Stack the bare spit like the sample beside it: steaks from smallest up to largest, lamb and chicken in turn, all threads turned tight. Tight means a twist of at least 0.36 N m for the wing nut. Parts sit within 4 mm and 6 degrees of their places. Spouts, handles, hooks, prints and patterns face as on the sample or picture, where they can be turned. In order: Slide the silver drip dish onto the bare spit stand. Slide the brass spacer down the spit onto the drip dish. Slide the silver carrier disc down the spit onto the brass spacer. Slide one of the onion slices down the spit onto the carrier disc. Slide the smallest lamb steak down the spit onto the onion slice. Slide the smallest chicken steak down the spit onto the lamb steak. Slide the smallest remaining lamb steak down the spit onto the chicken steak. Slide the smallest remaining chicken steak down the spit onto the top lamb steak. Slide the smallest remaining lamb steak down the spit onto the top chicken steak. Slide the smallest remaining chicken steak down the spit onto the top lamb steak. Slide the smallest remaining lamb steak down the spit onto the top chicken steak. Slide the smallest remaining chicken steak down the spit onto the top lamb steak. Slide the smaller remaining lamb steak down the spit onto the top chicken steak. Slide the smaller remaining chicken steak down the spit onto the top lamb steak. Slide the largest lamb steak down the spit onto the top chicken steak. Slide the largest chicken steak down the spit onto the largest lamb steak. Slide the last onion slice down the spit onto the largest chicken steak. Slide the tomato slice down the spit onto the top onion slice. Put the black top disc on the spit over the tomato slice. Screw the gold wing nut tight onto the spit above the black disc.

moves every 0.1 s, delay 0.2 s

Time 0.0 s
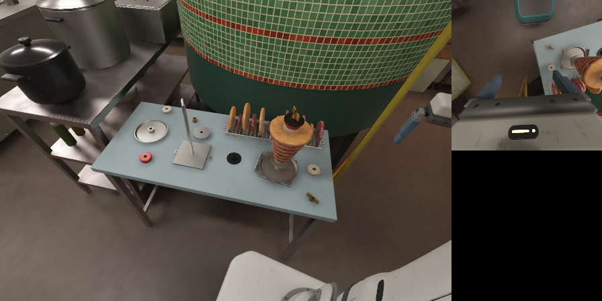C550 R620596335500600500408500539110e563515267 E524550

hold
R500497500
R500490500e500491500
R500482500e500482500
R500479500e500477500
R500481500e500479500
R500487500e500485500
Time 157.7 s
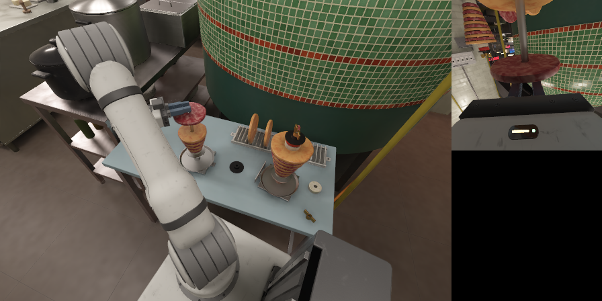C550 R470622406594501533467502594019e446546345 E439550

R501524499
R501536500
R501544499
R501541499
R501532499
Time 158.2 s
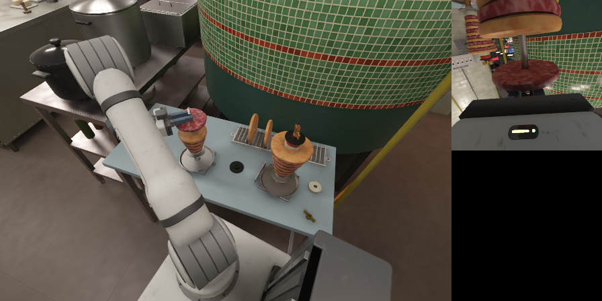C550 R470636407594500534466501594019e442555351 E439550

R501523499
R501518499
R501512499
hold
hold
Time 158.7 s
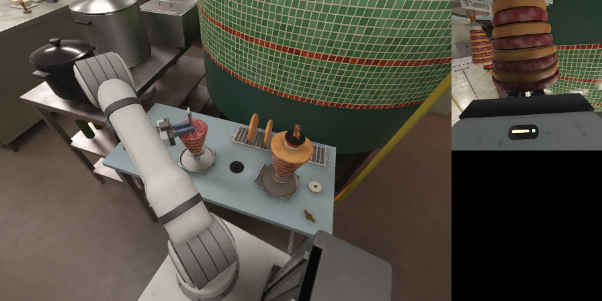C550 R470645407594500534466501594019e439562355 E439550

R492501496
R483496495498501501500
R476488501495503502500
R479481513491505503500
R495481526481510506500
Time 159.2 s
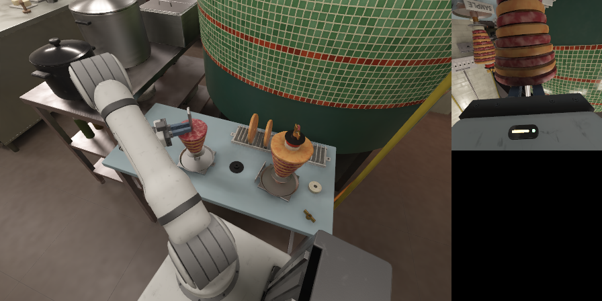C550 R465643406595502532468503595019e437561352 E439550

R511484533471514510507
R526489534465515516500
R538493531464513521500
R547498525465510526500
R552502520468506529500
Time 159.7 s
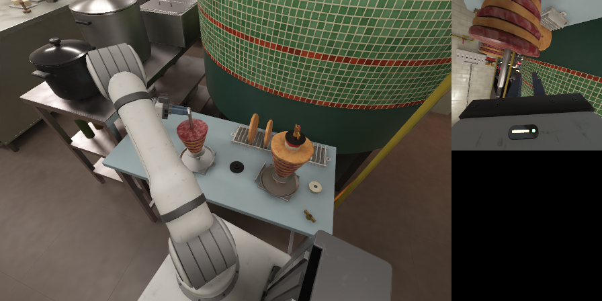C550 R471636421594533500483546587026e450558358 E439550

R556505515473502532500
R557508511478498534500
R558510507484494535500
R558512505490491535500
R558513503497488532500
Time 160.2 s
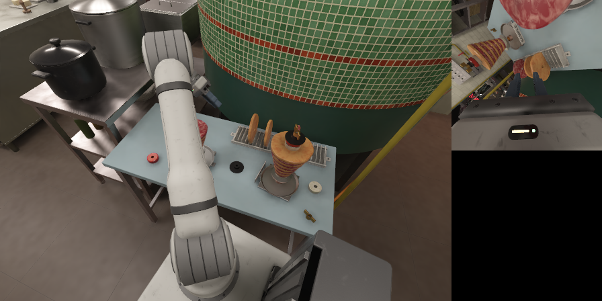C550 R500640429561575473450562560026e478553364 E439550

R557515502504486529500
R557517501509484525500
R557519500513483520500
R557522499516483514500
R553525499516485508500
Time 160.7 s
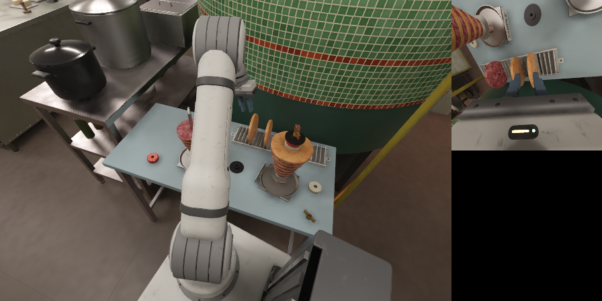C550 R531648430522597491413524544026e504545357 E439550

R540526499510491503500
R525525500504496501500
R510515501
R503505500
hold
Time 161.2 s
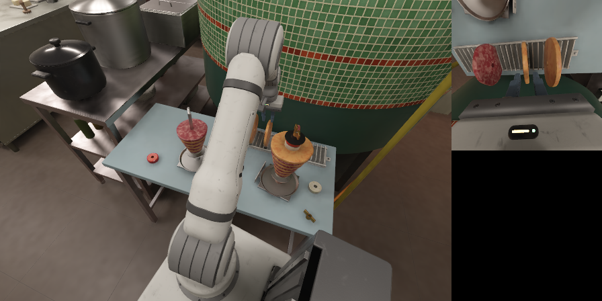C550 R549660430514599509406510533026e516547355 E439550

hold
hold
hold
R501508500
R502516501500500499500
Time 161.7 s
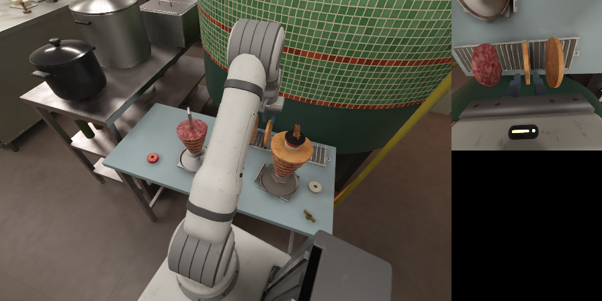C550 R549660430514599509406510533026e516547356 E439550

R503520502
R503520502
R502516501
R502511501500500500485
R501505501
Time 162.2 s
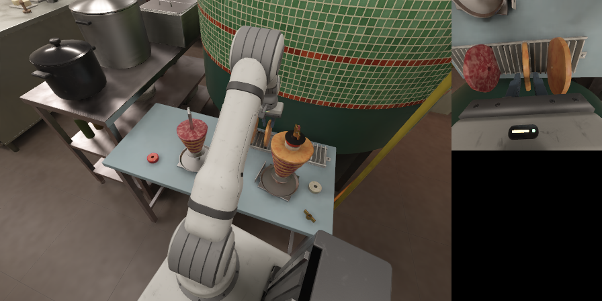C550 R550670431515599509406511533026e518552359 E439550

R500503500
hold
hold
hold
hold
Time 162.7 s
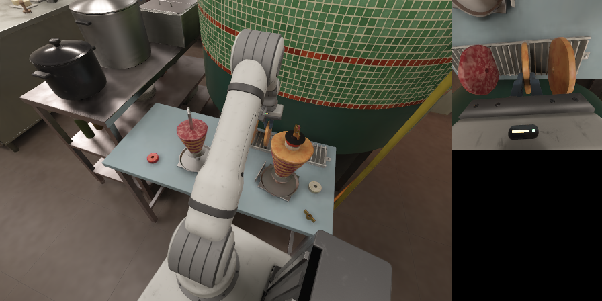C550 R551671431515598509406511533013e518553360 E439550

R503488499501500504500
R506474498503499507500
R507459498503499507500
R502451497502500506500
R488448496
R473449491500500500500
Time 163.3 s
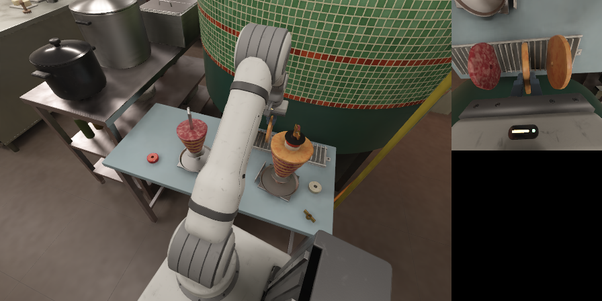C550 R552659430506599512405502532013e519545353 E439550

R460454487497497494500
R453459484495494487500
R451465482492490479500
R450467481491488473500
R449469482492487470500
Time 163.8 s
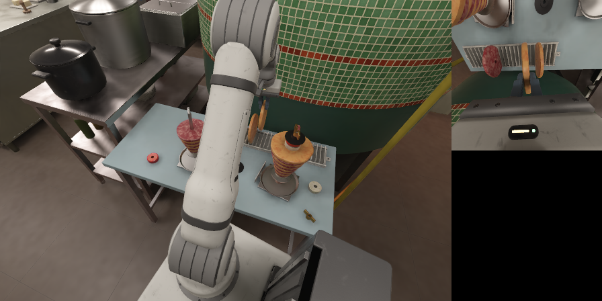C550 R535635423517598508405514527013e503530340 E439550

R448471482494486469500
R447474482496486469500
R445476483498486469500
R444479484500485469500
R442482484501485469500
